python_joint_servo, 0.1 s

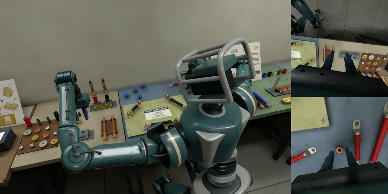R joints 115 58 -123 98 -79 77 -42, 468 -334 38, 0 0 -100, 97 -24 0, 36. L joints 153 72 -124 92 109 -116 -7, 371 449 268, 0 -1 -100, 43 90 -1, 33. Torso joints 270. Base. Camera -287 474 822, 69 -38 -62, -52 -85 -6
right.servo_j([2.003, 1.020, -2.147, 1.710, -1.375, 1.342, -0.730])
right.gripper.move(0.036)
left.servo_j([2.665, 1.250, -2.171, 1.601, 1.909, -2.016, -0.119])
left.gripper.move(0.033)
torso.move(0.270)
base.move(0.000, 0.000, 0.000)

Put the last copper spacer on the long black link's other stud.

right.servo_j([1.997, 1.020, -2.149, 1.713, -1.382, 1.334, -0.724])
